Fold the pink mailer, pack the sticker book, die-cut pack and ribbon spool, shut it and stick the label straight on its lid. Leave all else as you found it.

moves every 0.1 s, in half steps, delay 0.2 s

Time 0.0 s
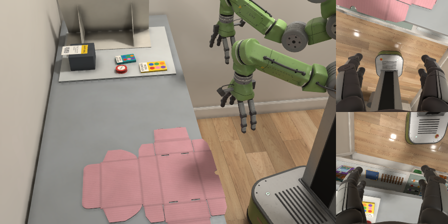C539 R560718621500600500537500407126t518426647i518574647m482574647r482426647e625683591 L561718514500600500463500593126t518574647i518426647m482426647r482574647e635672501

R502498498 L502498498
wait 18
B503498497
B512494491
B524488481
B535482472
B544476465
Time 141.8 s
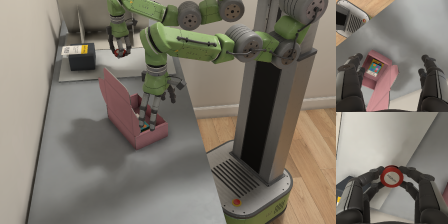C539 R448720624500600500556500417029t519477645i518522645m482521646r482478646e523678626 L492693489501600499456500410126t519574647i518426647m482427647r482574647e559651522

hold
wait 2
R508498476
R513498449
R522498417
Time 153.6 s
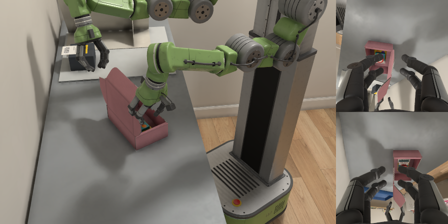C539 R434694555522590462583503556028t518478647i518522646m482522646r482478646e491656605 L482694488477594526424499435040t518528647i518473647m482473647r482527647e559655514

L494500498509514511500t500488496i500516495m500515495r500484495
Lt500498501i500500501m500499501r500501501
Li500496502
Lt500505502r500509503
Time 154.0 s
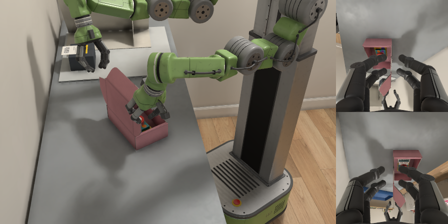C539 R434694554522590462583503556030t518477647i518523646m482523646r482477646e491656604 L480694487473590535417497445018t518519644i518485644m482485644r482515644e558655510

hold
Lt500501500
R504498500
L506496502
R504498500
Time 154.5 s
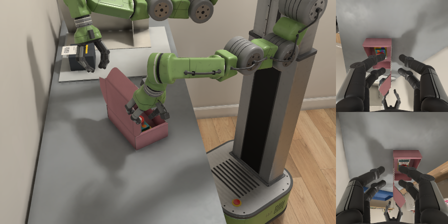C539 R434694554522590462583503556030t518477647i518523646m482523646r482477646e491656604 L480694487473590535417497445030t518523646i518477647m482477647r482523647e558655510

hold
R504498500
hold
R504500500 L504502502
R512514497 L501516508
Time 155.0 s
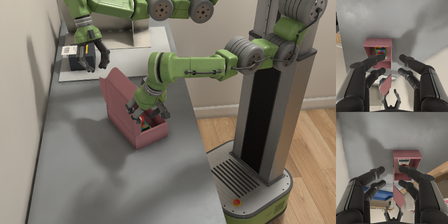C539 R434694554522590462583503556030t518477647i518523646m482523646r482477646e491656604 L480694488473590535417497445030t518523647i518477647m482477647r482523647e558655510

R519530491 L497532516500502500500
R521540487 L495540520
R517540487 L493540518
R515540485500502500500 L493540516
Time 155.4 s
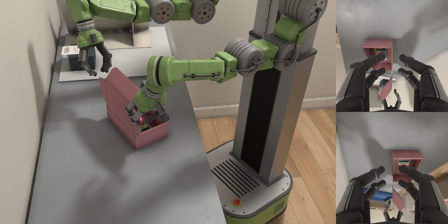C539 R437698553522590462583503556030t518477647i518523646m482523646r482477646e493659604 L479699490474590535416497445030t518523647i518477647m482477647r482523647e558657511

R513536485t500503500i500498500m500498500r500502500 L493538516500502502500t500497500i500502500m500502500r500498500
R509524491t500503499i500497499m500496499r500504499 L495522512t500495498i500507498m500506498r500494498
Rt500509497i500488496m500487496r500513496 Lt500498500i500502500m500502500r500498500
Rt500501500i500499500m500499500r500501500 Lt500496499i500507498m500506498r500494498
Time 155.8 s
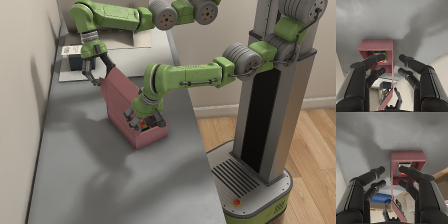C539 R439707550522590462583503555028t518478647i518523646m482522646r482478646e495666603 L477707493474590535416497446028t518522647i518478647m482478647r482522647e558662513

Rt500505499i500493499m500493498r500507498 Lt500499501i500501501m500501501r500500501
Rt500498501i500503502m500503502r500497502 Lt500499500i500503500m500503500r500498500
Rt500502500i500498500m500497500r500503500 Lt500494498i500510497m500510497r500491497
Rt500508497i500489496m500489496r500511496 Lt500499500i500502500m500502500r500499500
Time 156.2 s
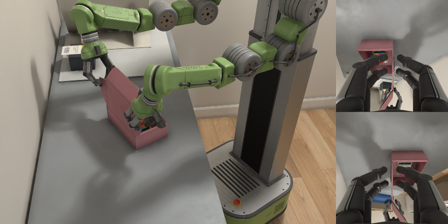C539 R439707550522590462583503555017t518483645i518516645m482515645r482485645e496666603 L477707493473590535416496446020t518518646i518483646m482482646r482518646e558663513

Rt500501500i500499500m500498500r500502500 Lt500499501m500500501r500500501
R504498500t500506498i500490497m500490497r500510497 Lt500501501i500499501m500499501r500501501
Rt500496502i500504502m500504502r500496502 Lt500495498i500508497m500508497r500492497
Rt500504499i500493498m500493498r500507498 Lt500499500i500501500m500501500r500499500
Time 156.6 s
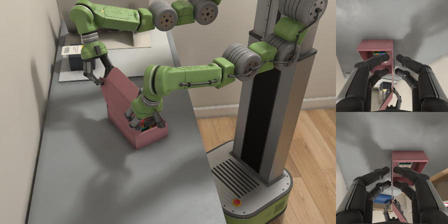C539 R439707550522590462583503555008t518487644i518511644m482510644r482490644e496666603 L477707493473590535416496446015t518516646i518486646m482485646r482516646e558663513

Rt500508497i500489496m500489495r500511495 Lt500495498i500506498m500506498r500494498
Rt500515493i500480490m500480490r500520490 Lt500490497i500513495m500513495r500487495
Ri500483491m500481490r500520490 Lt500482492i500523488m500524488r500477488
Rt500505499i500492497m500490496r500511496 Lt500487494i500519490m500519490r500481490
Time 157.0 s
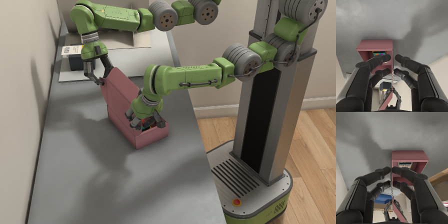C539 R439707549522590462583503555000t518491643i518506643m482507643r482492644e496666603 L477707493473590535416496446006t518512645i518491644m482490644r482511644e558663513

Rt500507497i500489495m500487493r500514493 Lt500492496i500512493m500513493r500485493
Rt500515492i500478487m500476485r500525485 Lt500489495i500516491m500517491r500481490
Rt500518489i500474483m500471481r500529481 Lt500486492i500521487m500522487r500476486
Rt500519489i500473482m500471481r500530480 Lt500481489i500527482m500528482r500470481
Rm500471481r500530480 Li500528481m500529480r500470480
Lt500487493i500521488m500522487r500476487
R504498502500502500500 L504498502500496500500t500489494i500517490m500519489r500479489
R510498505498518500500 L510498505500482500500
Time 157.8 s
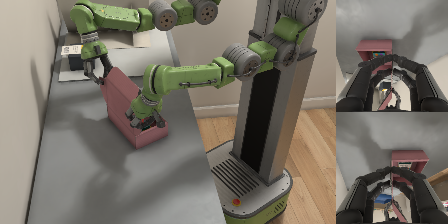C539 R439707549522590462583503555000t518492643i518505642m482506643r482493643e496666603 L477707493474590535416496446000t519507643i518496642m482495643r482508643e558663513

R515498509498536502500 L515498509502466502500
R519498509498544502500 L517498513502456504500
R521496509496544500500 L519496515500454504500
R522498505496544500500 L515498515500454502500
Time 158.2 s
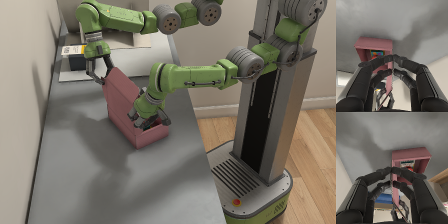C539 R441707550514590458591504540000t518492643i518505642m482506643r482493643e499671605 L478707494467589531426496433000t519507643i518496643m482494643r482508644e561667515

R520500503496546500500 L511500515502456502500t499488493i500518489m500521487r500478487
R518500501496546500500 L509500517504456502500t499485492i500521487m500525485r500475485
R520500499496544500500 L511500519504454504500t499482490i500524484m500528482r500472482
R522500499496544500500 L509500519502454504500t499480489i500526482m500530480r500470480
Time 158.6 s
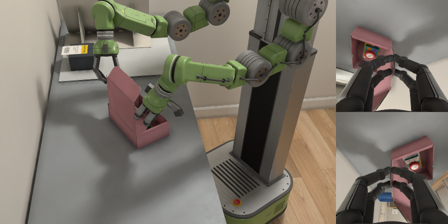C539 R444707552499589454599505509000t518492643i518505642m482506643r482494643e509680609 L481707497457589518452495412000t520507643i518498642m482494643r482507644e570675522

R522500497496544500500 L509500521502454504500
R520500497496544498500 L507500520502456504500
R520502495496544498500 L505502520504456504500
R518502493494546500500 L501502520504456504500
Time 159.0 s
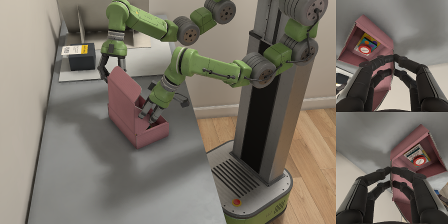C539 R447707552484588454597506477000t518492643i518505642m482506643r482494643e518687610 L482707500451587503484495401000t520507643i518498642m482494643r482507643e576681529

R519502491494546500500 L501502520502454504500
R519502489496544500500 L499500520502454504500
R519500489496544498500 L499500520504454504500
R517500489494544498500 L497500518504456504500
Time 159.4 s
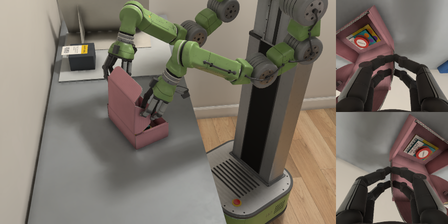C539 R450707551470586459584504446000t518492643i518505642m482506643r482494643e526691611 L482707503451586488516496401000t520507643i518498642m482494643r482507643e579685535

R517502487494544500500 L495502518502456504500
R515502487496544500500 L493502518502454504500
R515504489494542502500 L497502518502458506500
R520510497489530515500 L509510519493474520500
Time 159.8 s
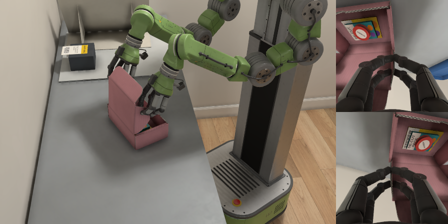C539 R453708549458585468563501422000t518492643i518505642m482506643r482493643e530694610 L482708506454585474547499412000t520507643i518498642m482494643r482507643e579686538

R529520510484514531500 L523520520482490531500
R535526518483508541500e587542576 L531524520475498538500e603548523
R533526518483508543500 L531526520473502540500
R527532516485508543500 L527530516473504538500
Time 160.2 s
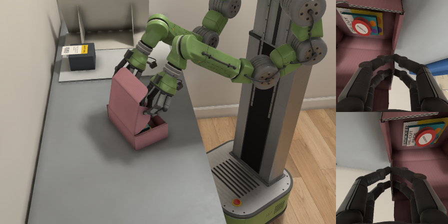C539 R457710549441575470547501412000t518492643i518505642m482506643r482494643e539699614 L483710509447575461561501421000t520507643i518498642m482494643r482507643e585692543

R521536513487504541500 L523532512474506534500
R515534511489502537500 L518530507476508528500
R511528509492500532500 L514524505478508525500t499482489i500524484m500527482r500473482
R508518507495500520500 L510514505487506515500t499485492i500520488m500524486r500476486
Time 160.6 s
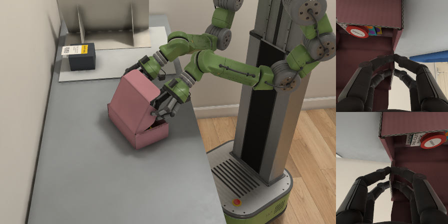C539 R461715552421551466542505409000t518492643i518505642m482506643r482493643e554705630 L488716512429551451558502419000t520507643i518498642m482494643r482507643e606700545

Lt499488493i500518489m500522487r500478487
R502504500i500475484 L502498500498500502500t499492496i500512494m500516492r500484492
L500498500t499502501i500498501m500501499r500498499
Lt499510504i500487505m500490503r500508503
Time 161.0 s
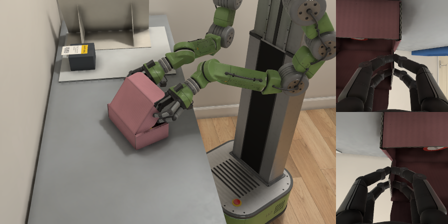C539 R463718553416540464541506409000t518492643i518505642m482506643r482493643e559706638 L490718513424541450555500417000t520507643i518497642m482494643r482507644e614702546

Lt499511503i500486504m500488503r500510502
Lt499511503i500486504m500489503r500510502
Lt499504501i500494501m500495501r500505501
Rr500531479 Lt499500500r500501500
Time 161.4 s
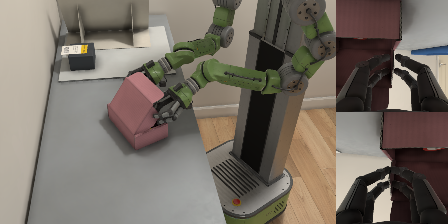C539 R462718553416540465541507409000t518492643i518505642m482506643r482493644e559707637 L490718513424541449555500417014t519516646i518487646m482486646r482515646e614702546

Lt500501500i500498500m500498500r500502500
hold
L506496502t500502500i500497500m500497500r500503500
L519490511t500502500i500497500m500497500r500503500
L535482522t500502500i500497500
L556470536t500503500i500497500m500497500r500503500
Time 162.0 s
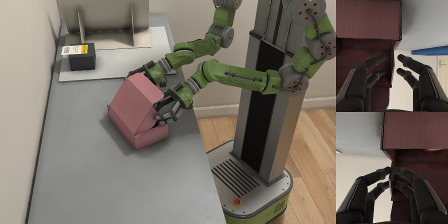C539 R462718553416541465541507409000t518492643i518505642m482506643r482493644e558707637 L490718513424540449555500417023t518520647i518481647m482481647r482520647e614702546

L570464539500500496500
L570472505508500472500t500502500i500498500m500498500r500502500
L557482464517500449500t500502500i500497500m500498500r500502500
L536472448522502435500i500498500m500498500
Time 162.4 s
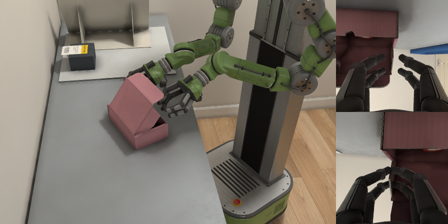C539 R462718553416540465541507409000t518492643i518505642m482506643r482493644e558707637 L500713519424541449555500417029t518522647i518478647m482478647r482523647e623700544

L513454453523502433500t500502500i500498500m500498500r500502500
L488438467523502433500
Re500498500 L469432482522502437500i500499500m500499500e331414473
L456428497515520449500t500501500i500498500m500498500r500501500e352422470
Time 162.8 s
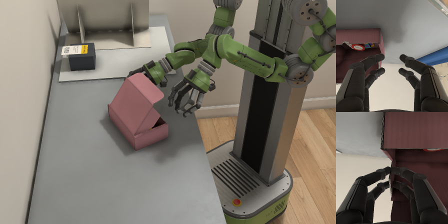C539 R463718553416540465541507409000t518492643i518505642m482506643r482493644e558707637 L509708511448574458552489416033t518524647i518475647m482475647r482525647e612692546

Re500494502 L447434506508544464500t500501500r500501500e387436474
Re500500500 L444454522506560474500t500502500i500498500m500498500r500502500e415450480
Re500506500 L441472536505564478500m500499500e427458487
L441486548503566478500t500502500i500498500m500498500r500502500
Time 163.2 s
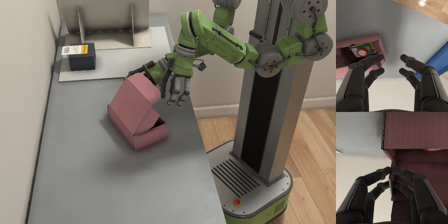C539 R462718553416541465541507409000t518492643i518505642m482506643r482493644e559705637 L501694510474592472533481407036t518526647i518474647m482474647r482526647e582677540

L440494552503568480500i500499500m500499500
L444502556505568480500t500502500i500498500m500498500r500502500
L448506561505566480500t500501500r500501500
Rt500519488i500476485r500531478 L452508565503566482500t500502500i500498500m500498500r500502500
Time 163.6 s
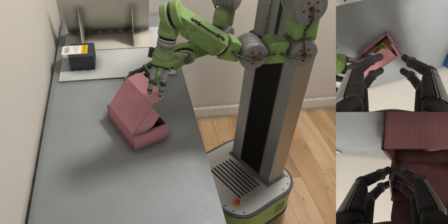C539 R462718553416540465541507409000t518492643i518505642m482506643r482493644e559706637 L489691519480597486484483403040t518528647i518472647m482472647r482528647e568667539

L454510565503568482500t500501500
L462510560505568480500t500502500i500498500m500498500r500502500
L471508546505564482500
L484506527503544488500
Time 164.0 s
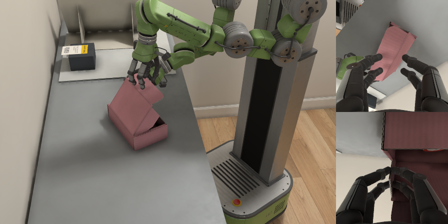C539 R462718553416540465541507409000t518492643i518505642m482506643r482493643e559706638 L478692532491600496439492421044t518530647i518470647m482470647r482530647e555657541

L495502512502520496500
hold
L504500498
hold
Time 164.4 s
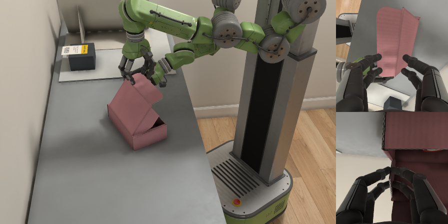C539 R462718553416540465541507409000t518492643i518505642m482506643r482493643e559706638 L473693539501600500417501445046t518531647i518469647m482469647r482531647e548650543

hold
hold
L500500498
hold
hold
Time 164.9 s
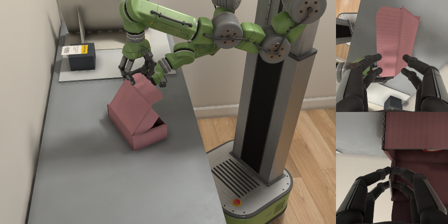C539 R462718553416540465541507409000t518492643i518505642m482506643r482493643e559706638 L474694539500600501417500445046t518531647i518469647m482469647r482531647e548651542

hold
Rt500519489i500477487m500473483r500530479 L504510496500506500500
Rt500514493i500483492m500479489r500523486 L505518492500512500500
Rt500505498i500494498m500492497r500509496 L504520494
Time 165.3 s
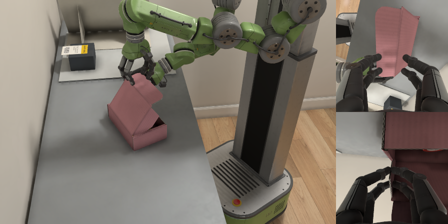C539 R462718553416540465541507409000t518492643i518505642m482506643r482493643e559706638 L473694538500600501416500445046t518531647i518469647m482469647r482531647e548651542

Rt500499500i500500499m500499500r500499500 L502516496
Ri500501500m500501500
Rt500499499i500501499m500501499r500499499
Ri500501500
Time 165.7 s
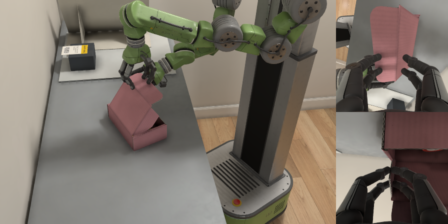C539 R462718553416540465541507409000t518490644i518506642m482507644r482491644e559706638 L474698537500600501414500449046t518531647i518469647m482469647r482531647e548653542

Rt500499500i500501500m500501500r500499500
R504498502t500497500i500503500m500503500r500498500
R508496505m500503500r500498500
R519490509t500494501i500509502m500509501r500492501
R535480518t500495502i500509503m500508502r500492502
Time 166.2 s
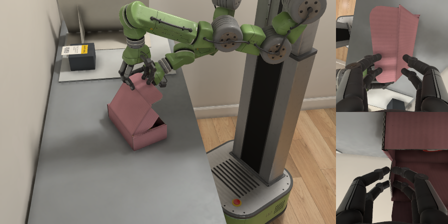C539 R463718553416540465541507409005t518488644i518508642m482510643r482489644e559706638 L473698537500600501414500449046t518531647i518469647m482469647r482531647e548653542

R558470532t500493502i500511503m500510503r500490502
R567464541t500494502i500508503
R545474541t500493501i500508501m500507501r500493501
R512490537502500498500t500496501i500505501r500496501
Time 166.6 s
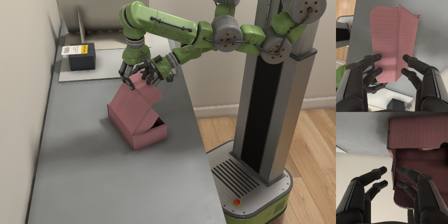C539 R471714558416540465541507409022t518481645i518518645m482519645r482481646e561704644 L473698537500600501414501449046t518531647i518469647m482469647r482531647e548653542

R490498535515498483500t500495501i500505501m500505501r500495501 L502500500
R484496533528496466500t500497500
R484494529535494454500t500496500i500505500m500505500r500495500
R482496527540494449500t500498500i500502500m500502500r500498500
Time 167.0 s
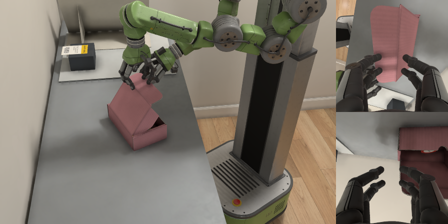C539 R473712567420550467543510410035t518475647i518525647m482525646r482475647e566701650 L474698538500600501414500449046t518531647i518469647m482469647r482531647e548653542

R476496522542492445500t500496500i500504500m500505500r500496500
R471496516542490447500t500498500m500503500
R467498508533476458500t500496500i500505500m500505500r500495500 Li500500499
R466500504522458471500t500498500i500503500m500502500r500498500
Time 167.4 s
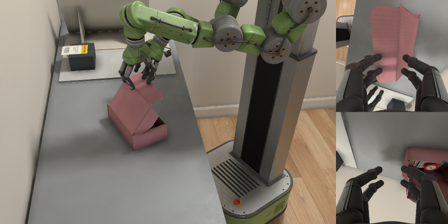C539 R469712572446582482553516417042t518471647i518529647m482529647r482471647e556699631 L474698537500600501414500449046t518531647i518469647m482469647r482531647e548653542

R466504498511444483500t500495500i500505500m500504500r500495500
R468506494505436488500t500498500i500502500m500502500r500498500
R471510486503432490500t500495500i500505500m500505500r500495500 Li500500501
R475510480503430492500t500498500i500502500m500503500r500498500
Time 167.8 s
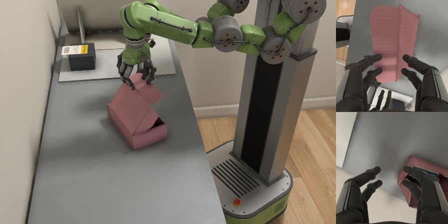C539 R462714572468593481579515440050t518467647i518533647m482533647r482467647e541692620 L473698537500600501414500449046t518531647i518469646m482469647r482531647e549653542

R482512475501430492500t500495500i500505500m500505500r500495500
R488510471501432492500t500498500i500502500m500503500r500497500
R494510468501432492500t500495500i500505500m500505500r500495500
R498512466501432492500t500498500i500503500m500502500r500497500
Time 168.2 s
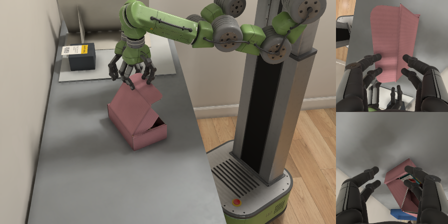C539 R457716568488595471599508486058t518463647i518537647m482537647r482463647e531688617 L473698538500600501414500449047t518531647i518469647m482469647r482531647e549653542

R500514468501432492500t500496500i500505500m500505500r500495500
R500518470501436492500t500498500i500503500m500503500r500497500
R502524476500454496500t500495500i500505500m500505500r500495500
R503528484500474498500t500498500i500502500m500502500r500498500
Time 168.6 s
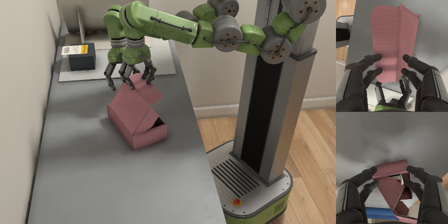C539 R457719561509595471594502535066t518459647i518541647m482541647r482459647e520681612 L473698538500600501414500449046t518531647i518469647m482469647r482531647e549653542

R505528492t500495500i500505500m500505500r500496500
R504526498t500497500r500497500 L506502500
R508528503m500503500r500497500 L514524505
R510530505r500498500 L519548509498502504500
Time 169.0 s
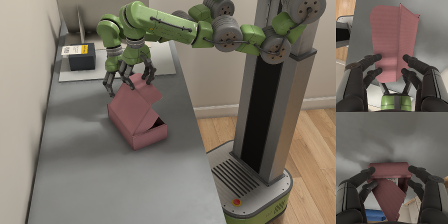C539 R457725558516595473586500551074t518455647i518545647m482545647r482455647e515680609 L473698537500600501414500449046t518531647i518469647m482469647r482531647e549653542

R510522503r500498500 L519552509491502517500i500499500
L514542505482500531500
L506534500480500533500i500499500
Rm500503502 L498530496484500529500
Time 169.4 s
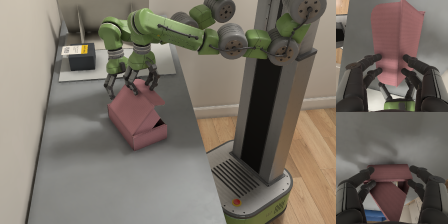C539 R458728558516595472587500550078t518453647i518547647m482545645r482452646e516682609 L476706539492600496414491450046t518531647i518469647m482469647r482531647e554662543

Rm500504502r500502501 L489530491
L481530487500500500500
Rm500505502r500503501 L473526482507500486500m500502500
Rm500506502 L473526482511500479500i500502500
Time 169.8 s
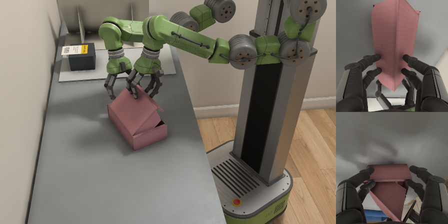C539 R458728559516595472586500550078t518453647i518547647m482544646r482451646e516682609 L475712539477596487417474452048t518531647i518467647m482468647r482531647e564674546

L485522489505500492500
Rm500506502r500503500 L502522498495500510500i500503500
L514522505491500517500m500503499
R508520503m500505502 L516520507489500517500
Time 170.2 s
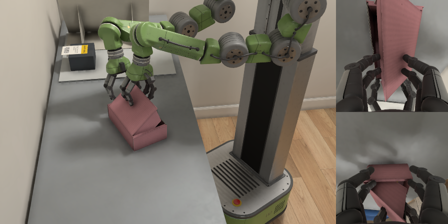C539 R458728558516594472587500550078t518453647i518547647m482546646r482453646e516682609 L472717536485599491415483451048t518531647i518467647m482467647r482531647e556670544

Rm500506502r500502501 L514520507491500515500i500504500m500504500
Rm500507502r500503501 L514518505493500514500t500497499i500503499m500503499r500497499
L514516507495500508500t500493498i500507499m500507499r500491498
R508518503504502504500t500497500i500503500m500510501r500499501 L516514507t500491498i500508498m500508498r500488497
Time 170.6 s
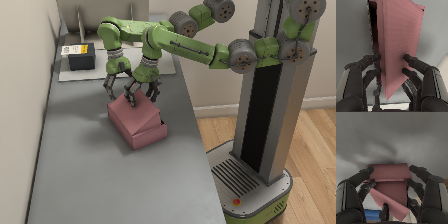C539 R458728558517595472587499550078t518453647i518547647m482546647r482453646e515681609 L474721538473595485418470452050t518534647i518468647m482468647r482534647e565678546

R506504506504516504500m500510501 L521512511505500492500r500487498
R503486510504534504500m500511501r500497500 L527510516511500481500
R497456520504542504500t500496500i500504500m500510500r500495500 L521512511516500473500i500507499
R488432533504544502500m500503499r500495499 L512514505516500469500m500507499r500490499
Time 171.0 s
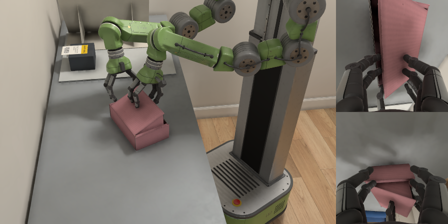C539 R458727559515595472590499543082t518451647i518549647m482554648r482452647e516682609 L477723539474595485418470452046t518531646i518470646m482470646r482533646e569681547

R476424555504544502500t500495500i500505500m500502499r500494500 L508518503518500469500
R467430576504544500500m500497499r500496499 L506518502516500471500t500494499i500509498m500509498r500487498
R458446591504542500500t500495500i500506500m500500499r500494500 L506520500511500479500t500493498i500512497m500512497r500485497
R452466595504542500500t500497500i500503500m500498500r500497500 L504518500507502486500t500496500i500510498m500510498r500486498
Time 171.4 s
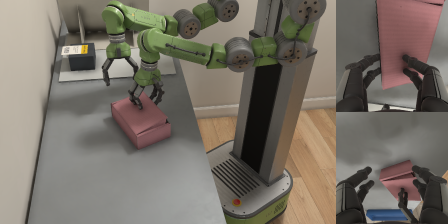C539 R454714568504596472599500513091t518446647i518553647m482559647r482447647e519680613 L479724541492600496414491449045t518530646i518468647m482469647r482535647e562675545

R459484579504542500500t500494500i500506500m500503500r500494500 L504512500t500506501i500495501m500495501r500502501
R470492558504540500500m500503500 L504506500t500508502i500491502m500491502r500508502
R486498531502526500500 L504506500t500509502i500492502m500492502
Lt500507502i500497501m500491502r500507502
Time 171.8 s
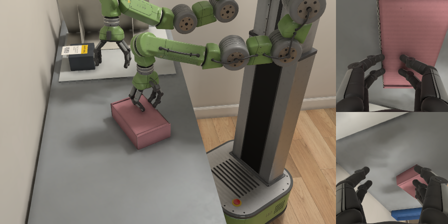C539 R444708586496596474598500482102t518441647i518559647m482559647r482441647e517677618 L480727541499600500413499450036t518525645i518474646m482477645r482524645e557673544

Lt500506502m500490502r500506502
Lm500488502
Lt500505501m500488502r500505501
Lm500487502
